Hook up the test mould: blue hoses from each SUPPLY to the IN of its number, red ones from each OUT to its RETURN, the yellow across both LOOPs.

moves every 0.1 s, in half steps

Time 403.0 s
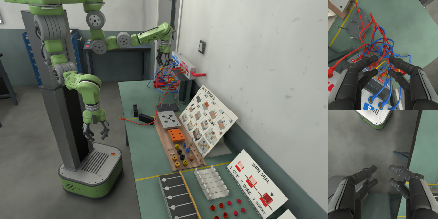C531 R436648419500600500593500536027t518479647i518521646m482522646r482479646e385596476 L509621609498600498417500555023t518519647i518481647m482481647r482520647e436577596

L499506392498462500500
L499506394498462500500
L493512395498462500500
L480520399498460500500
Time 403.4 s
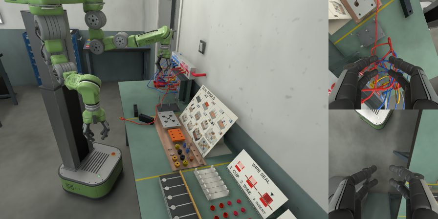C531 R436649419500600500593500536027t518479647i518521646m482522646r482479646e385596476 L509624583499600497403500526023t518519647i518481647m482481647r482520647e434576587

L462528403496458500500
L443540412496458500500
L431548419496458500500
L429550423496456500500
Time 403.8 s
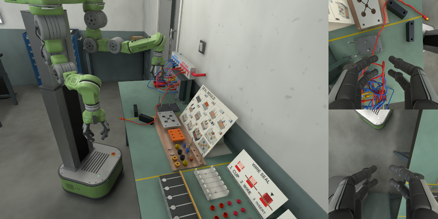C531 R436649419500600500593500536027t518479647i518521646m482522646r482479646e385596476 L498632562501600496400501494023t518519647i518481647m482481647r482520647e424585582

L429550423498456500500
L431552421498456500500
L433552422496456500500
L431550421496456500500
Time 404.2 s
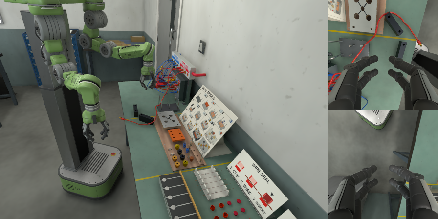C531 R436649419500600500593500536027t518479647i518521646m482522646r482479646e385596476 L485642547503600495406501465023t518519647i518481647m482481647r482520647e412592580

L431550421498456500500
L431550423498458500500
L432550428496458500500
L438548438496460500500
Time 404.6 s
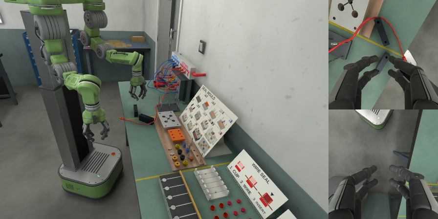C531 R436649419500600500593500536027t518479647i518521646m482522646r482479646e385596476 L470653529505600496423501437023t518519647i518481647m482481647r482520647e406594579

L443554450496462500500
L442566464496466498500
L441578476498468498500
L445578484498470498500
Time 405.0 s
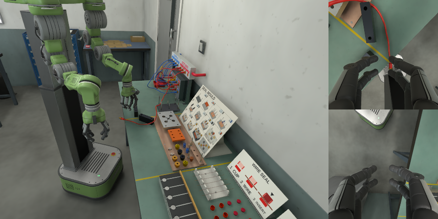C531 R436649419500600500593500536027t518479647i518521646m482522646r482479646e385596476 L456670518508600497446501416023t518519647i518481647m482481647r482520647e402598579

L453566489496474498500
L466548492496480500500
L480526497498488500500
L492510499
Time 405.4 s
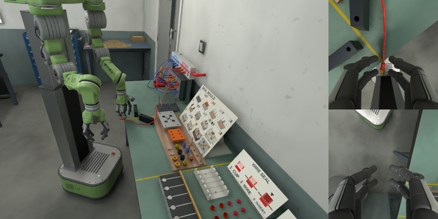C531 R436649419500600500593500536027t518479647i518521646m482522646r482479646e385596476 L449680516509600497459501409023t518519647i518481647m482481647r482520647e400601580

hold
hold
hold
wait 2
L500498504
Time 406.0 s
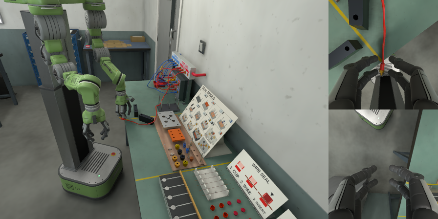C531 R436649419500600500593500536027t518479647i518521646m482522646r482479646e385596476 L448681515509600496460500408023t518519647i518481647m482481647r482520647e400602580

hold
L500500504
hold
hold
L492506501505500488500t500498500i500502500m500502500r500498500
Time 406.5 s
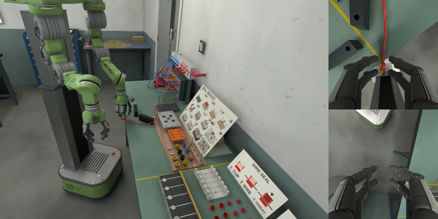C531 R436649419500600500593500536027t518479647i518521646m482522646r482479646e385596476 L448681516510599497460501408022t518519647i518481647m482481647r482520647e400602580

L484514501512502475500t500497499i500504499m500505499r500496499
L480518503514504469500t500493498i500510497m500511497r500490497
L482520503512504469500t500499499i500502499m500502499r500498499
L486520501512504471500t500501501i500498501m500498501r500501501
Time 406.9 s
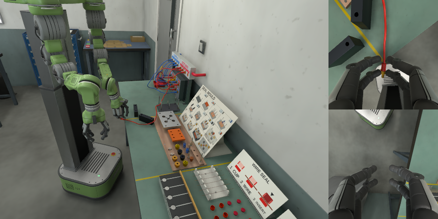C531 R436649419500600500593500536027t518479647i518521646m482522646r482479646e385596476 L446685516530595505460518410011t518514645i518487645m482488645r482513645e397604581

L490522501510502477500
L498522504505500484500i500497501
L504520504
L504512502500500498500
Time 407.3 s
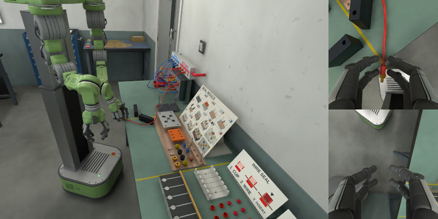C531 R436649419500600500593500536027t518479647i518521646m482522646r482479646e385596476 L446690516541590510462527411018t518517647i518483646m482484647r482517647e397606579

hold
L500502504m500499500
L500502504
Lt500498500i500502500m500503500r500497500
Lt500495500i500505500m500505500r500495500
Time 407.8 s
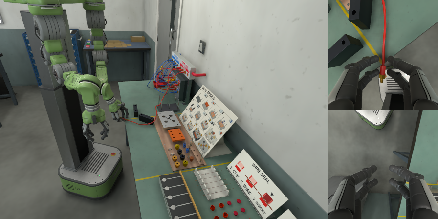C531 R436649419500600500593500536027t518479647i518521646m482522646r482479646e385596476 L446690516542590509462527412017t518516646i518483646m482484647r482516647e397606579

hold
Lt500495500i500505500m500505500r500495500
Lt500495500i500505500m500500499r500500499
Lt500495500i500505500m500500499r500500499
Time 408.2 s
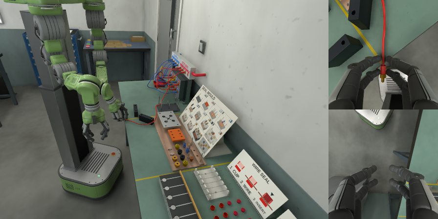C531 R436649419500600500593500536027t518479647i518521646m482522646r482479646e385596476 L445690516542590509462527412008t518512647i518488647m482486647r482514647e397606579

Lt500495500i500505500m500500499
Lt500494500i500505500
Lt500495500i500505500
Lt500491495i500514493m500516494r500485494
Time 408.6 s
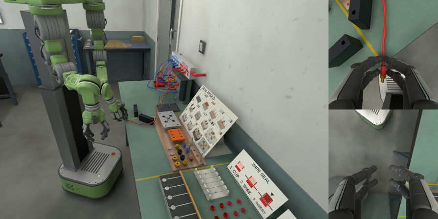C531 R436649419500600500593500536027t518479647i518521646m482522646r482479646e385596476 L446690516542590509462527412000t518507647i518493647m482486647r482514646e397606579

Lt500481489i500528483m500530485r500470485
Lt500473482i500537472m500539475r500461475
L500496502t500476485i500533477m500535479r500465479
L502484500498502502500t500482491i500525485m500527487r500474487
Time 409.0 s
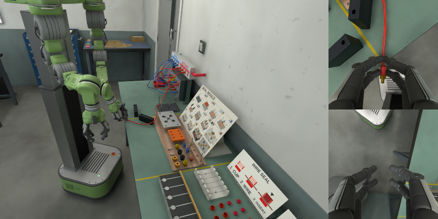C531 R436649419500600500593500536027t518479647i518521646m482522646r482479646e385596476 L446690517542590510462527412000t518505646i518495646m482489646r482511645e397606579

L504472498494506504500t500488494i500517491m500518492r500482492
L510470497492512507500
L520476493491516509500
L529486490491522511500
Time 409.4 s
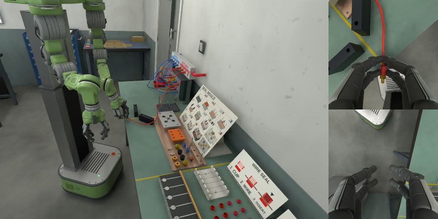C531 R436649419500600500593500536027t518479647i518521646m482522646r482479646e385596476 L448685515537593502454520414000t518505646i518495646m482488646r482512646e397605582

L535496486489526513500t500485492i500522488m500523489r500477489
L537498484489528513500t500483490i500525485m500527486r500474486
L535500486489526513500t500480489i500529482m500530483r500470484
L529504490491522511500t500478487i500532479m500533481r500467481
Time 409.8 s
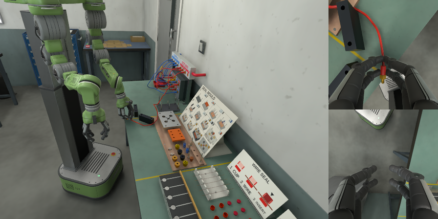C531 R436649419500600500593500536027t518479647i518521646m482522646r482479646e385596476 L456684511526596488436508424000t518505646i518495646m482489646r482512646e399605581

L523510491493518512500t500476485i500535476m500536478r500464478
L514516495495514510500t500475484i500536474m500538476r500463476
L506520498498508506500
L502512502t500480488i500529481m500530482r500469483
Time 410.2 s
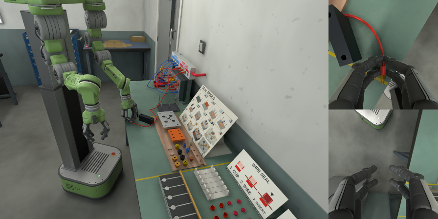C531 R436649419500600500593500536027t518479647i518521646m482522646r482479646e385596476 L460688510518597482428501431000t518504646i518495646m482489646r482511646e402606578

Lt500486493i500521489m500522490r500478490
Li500521488
Lt500483491i500525485m500526487r500474487
L498504504502500502500t500482490i500526484m500527485r500472485
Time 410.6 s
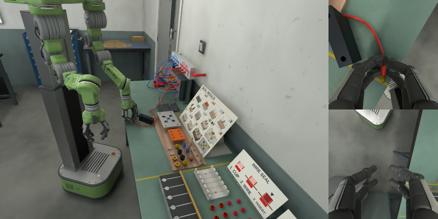C531 R436649419500600500593500536027t518479647i518521646m482522646r482479646e385596476 L460688509517597482428500431000t518505646i518495646m482489646r482512646e402606578

L500504502508498506500t500489493i500518489m500520490r500479490
L502504500513496511500t500502498i500501497m500505497r500494497
L500502500509498509500t500511500i500489500m500495500r500504500
Lt500511501i500487501m500494500r500506500
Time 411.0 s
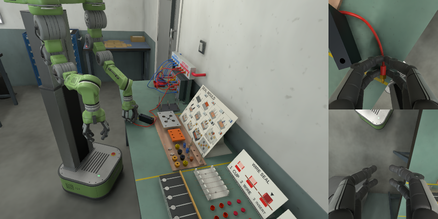C531 R436649419500600500593500536027t518479647i518521646m482522646r482479646e385596476 L460688509512599488429500430000t518508645i518494645m482487646r482513646e406605574

L498500504m500494501r500506501
L498500504500500500500i500494501m500494501r500506501
hold
Lm500496501r500504501
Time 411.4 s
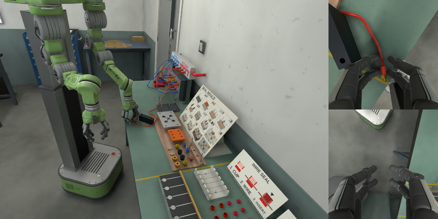C531 R436648419500600500593500536027t518479647i518521646m482522646r482479646e385596476 L460688509511599489429500430018t518517646i518483646m482483646r482518646e406605574

hold
Lm500497501
Lr500502501
hold
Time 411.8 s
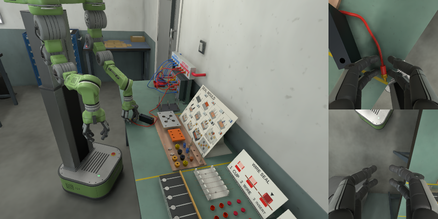C531 R436649419500600500593500536027t518479647i518521646m482522646r482479646e385596476 L460688509511599489429500430018t518517647i518483646m482482646r482518646e406605574

Lm500497502r500502502
hold
Lm500498502
Lm500498501
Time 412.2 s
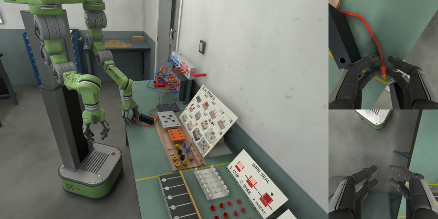C531 R436649419500600500593500536027t518479647i518521646m482522646r482479646e385596476 L460688509511599489429500430018t518517647i518483646m482482647r482518647e406605574

hold
hold
L502508500506494506500
L504514500511488513500
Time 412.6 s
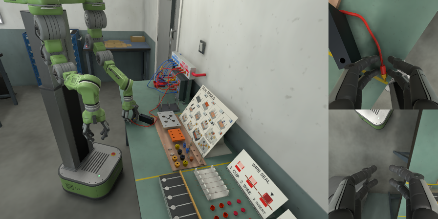C531 R436649419500600500593500536027t518479647i518521646m482522646r482479646e385596476 L460688509510599490429500430018t518517647i518483646m482482647r482518647e408604572

L504518500513486513500
L502518500511488511500m500499501r500502501
L500518502508492506500
Lr500503501
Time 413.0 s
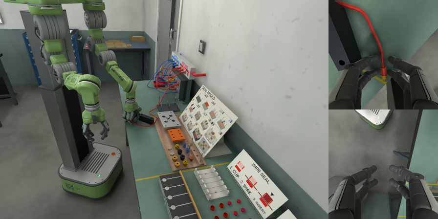C531 R436649419500600500593500536027t518479647i518521646m482522646r482479646e385596476 L461689509502600499435501424018t518517647i518483646m482481647r482517646e414602565

Lm500500501
hold
Lt500498500i500502500m500502500r500500501
L496512504498496500500t500495500i500504500m500505500r500496500
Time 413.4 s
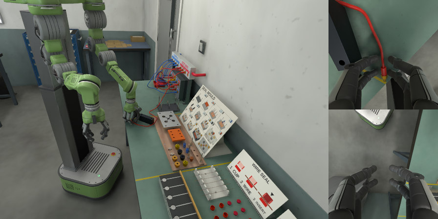C531 R436648419500600500593500536027t518479647i518521646m482522646r482479646e385596476 L461689509501600500436501423018t518517646i518483646m482481646r482517646e414602565

L496510502
Lt500495500i500504500
L496506502500498500500t500495500i500504500r500496500
L498492502t500495500i500504500m500505500r500496500
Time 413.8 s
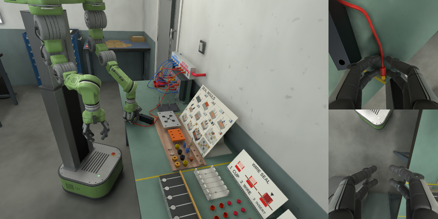C531 R436649419500600500593500536027t518479647i518521646m482522646r482479646e385596476 L461689509501600500437501422009t518512646i518487646m482483646r482515646e414602565

L500476502t500495500i500505500m500505500r500496500
L504464498t500495500i500505500m500505500r500498500
L502466500t500495500i500506500m500505500r500501500
L500478502t500494499i500507499m500505500
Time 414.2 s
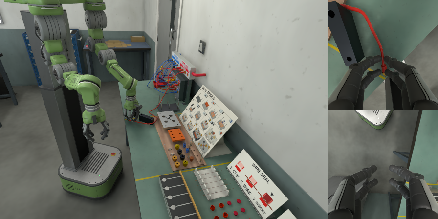C531 R436649419500600500593500536027t518479647i518521646m482522646r482479646e385596476 L462683508501600500438501422003t518508648i518489648m482489647r482511646e413600566

Lt500492499i500508499m500505500
Lt500497498i500504498m500505500
Lm500505500
Li500504498m500505500
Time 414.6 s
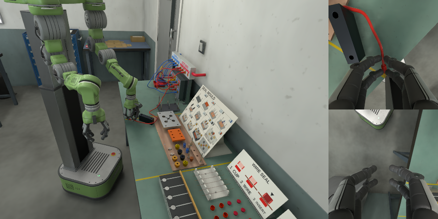C531 R436649419500600500593500536027t518479647i518521646m482522646r482479646e385596476 L462682508501600500438501422002t518508648i518489648m482495647r482513646e413600566

Lm500505500
Lt501490496i500513495m500509496r500491497
Lt501480489i500527485m500522486r500476488
Lt500484493i500521490m500515491r500483493
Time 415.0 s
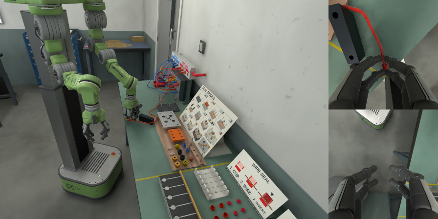C531 R436649419500600500593500536027t518479647i518521646m482522646r482479646e385596476 L462682508501600500438501422002t518508648i518490648m482499646r482511646e413600566

Lt500489496i500514494m500507496r500492497
L498502502498500500500t500491496i500512495m500504497r500494498
L498510502498498498500t501496497i500507496m500499499r500498499
L498518502498496498500t501505498i500498498m500489500r500504500
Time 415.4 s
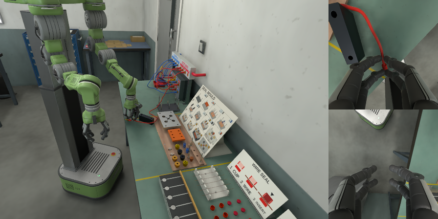C531 R436649419500600500593500536027t518479647i518521646m482522646r482479646e385596476 L462684508502600499438500421002t518508648i518490648m482498646r482510646e413600566

L498516502498494498500t500510499i500492499m500484501r500508501
L500512502498490498500t500511499i500491499
L498512502500488500500t500508500i500492500
L496510500500490500500t500503500i500497500
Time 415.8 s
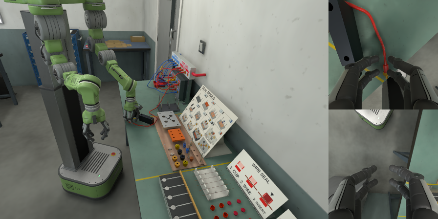C531 R436649419500600500593500536027t518479647i518521646m482522646r482479646e385596476 L462687508502600499444500417020t518518646i518482646m482483646r482517646e413601566

L496508500r500502500
L498508502
Lr500501500
hold
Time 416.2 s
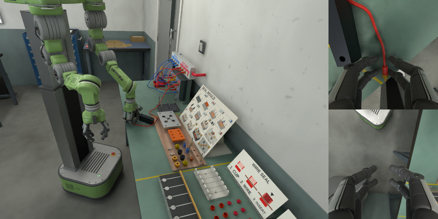C531 R436649419500600500593500536027t518479647i518521646m482522646r482479646e385596476 L461689508502600499445500416021t518519646i518481646m482482647r482519646e413602565

hold
L498506502500496500500t500497500i500503500m500502500
L498510500500492502500t500496499i500506498m500507498r500493498
L496512500500494502500t500489496i500515494m500516494r500484494
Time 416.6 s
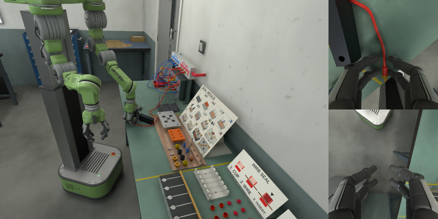C531 R436648419500600500593500536027t518479647i518521646m482522646r482479646e385596476 L461689508502600499448500415017t518517646i518484646m482482646r482519646e414602565

L496516500500496502500t500485493i500523489m500525489r500476489
Li500518492m500520492r500480492
L498510504500498500500t500497500i500505499m500510498r500490498
Lt500499500i500502500m500506499r500494499
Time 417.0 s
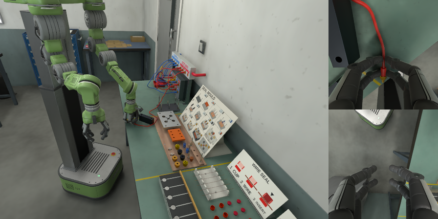C531 R436649419500600500593500536027t518479647i518521646m482522646r482479646e385596476 L461690507501600499450500414002t518510644i518492643m482489644r482513644e415602564

Lt500499500
Lt500497499i500505499m500509498r500491498
Lt500489495i500516492m500520491r500479491
Lt500480489i500528483m500532482r500468482
Lt500478488i500529481m500534480r500466480
L498508504
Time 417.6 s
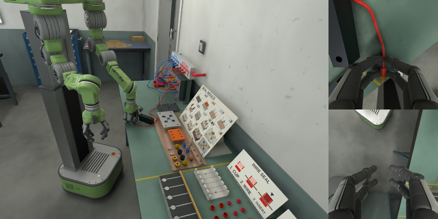C531 R436649419500600500593500536027t518479647i518521646m482522646r482479646e385596476 L461690507501600499450500414001t518510644i518492643m482489644r482512644e415602564

L500494502
L502478502i500530481
L504464498r500466480
L504464500m500534479
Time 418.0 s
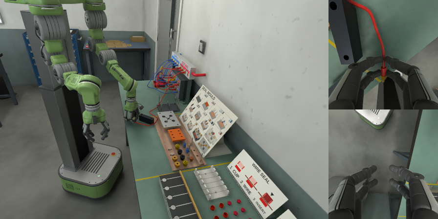C531 R436649419500600500593500536027t518479647i518521646m482522646r482479646e385596476 L462686507501600499450500414001t518509644i518492643m482490644r482512644e414600564

L502478502
hold
hold
hold
L508482501504502504500
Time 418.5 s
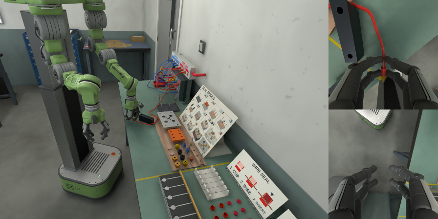C531 R436649419500600500593500536027t518479647i518521646m482522646r482479646e385596476 L462683507501600499450500414001t518509644i518492643m482490644r482512644e414599564

L518462499506504506500
L532442494505508508500
Re500498500 L540428495507512512500e544474467
L546424495509516513500
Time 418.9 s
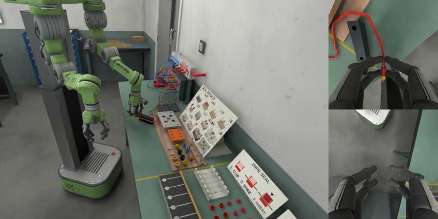C531 R436649419500600500593500536027t518479647i518521646m482522646r482479646e385596476 L469672506494600504445500417001t518509644i518492643m482490644r482512644e421594559

L550428497509522511500
L554432501509532511500
L558438506507538508500
L559442510508540506500
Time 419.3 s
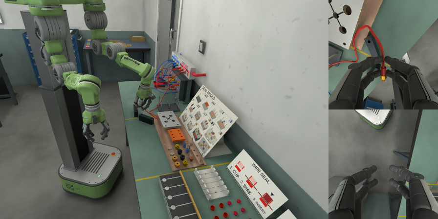C531 R436649419500600500593500536027t518479647i518521646m482522646r482479646e385596476 L481657506488599513427500431001t518509644i518492643m482490644r482512644e433584551

L555444514508540506500
L549452521504540502500
L540462531500542500500
L538466540500542500500
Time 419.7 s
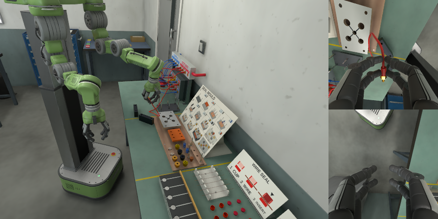C531 R436649419500600500593500536027t518479647i518521646m482522646r482479646e385596476 L492647510491598519410500457001t518509644i518492643m482490644r482512644e440579549

L539464547500542500500
L539464549498544498500
L539468551498544498500
L539468549500544500500
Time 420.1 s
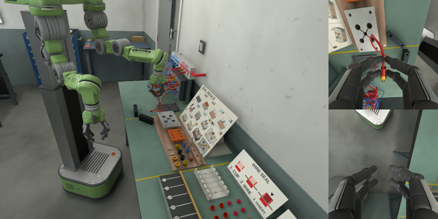C531 R436649419500600500593500536027t518479647i518521646m482522646r482479646e385596476 L502639520498598520401500489001t518509644i518492643m482490644r482512644e441579554

L539466551500544500500
L539468555498544500500
L536474560498544500500
L534478568498542502500
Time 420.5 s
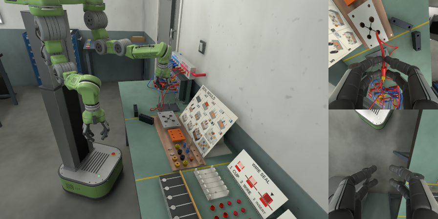C531 R436649419500600500593500536027t518479647i518521646m482522646r482479646e385596476 L510633530503598519402500519001t518509644i518492643m482490644r482512644e442581560

L531482574496542504500
L533482576496544504500
L533484576496544502500
L531486578496544502500
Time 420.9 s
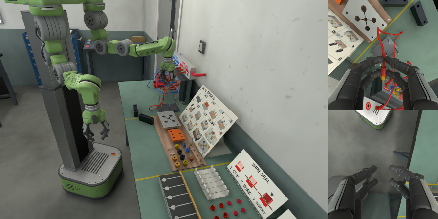C531 R436649419500600500593500536027t518479647i518521646m482522646r482479646e385596476 L518629548507599513415499553001t519509644i518492644m482490644r482512644e444584568

L531484576496544504500
L531484572496542504500
L532488568496542504500
L536492564496540504500
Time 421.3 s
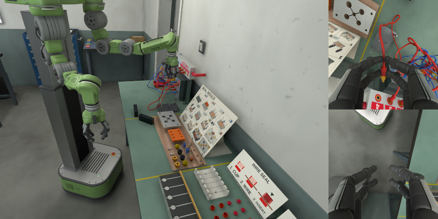C531 R436649419500600500593500536027t518479647i518521646m482522646r482479646e385596476 L526626564508599507437499578001t519509644i518492643m482490644r482512644e448584576

L542494561496538506500
L548498557495538508500
L553500553495538510500
L541500543495532508500
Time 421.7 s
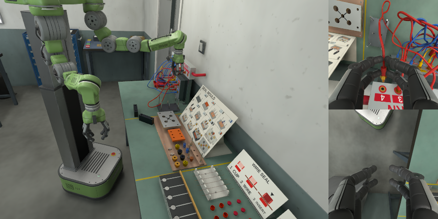C531 R436649419500600500593500536027t518479647i518521646m482522646r482479646e385596476 L536626576502600502462499593001t519509644i518492643m482490644r482512644e460579583

L526498530498522504500
L511498515500512500500
hold
hold
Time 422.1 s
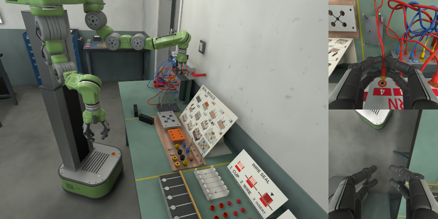C531 R436648420500600500593500536027t518479647i518521646m482522646r482479646e385596476 L541626580500600501473500596001t519509644i518492643m482490644r482512644e464576585

hold
hold
hold
hold
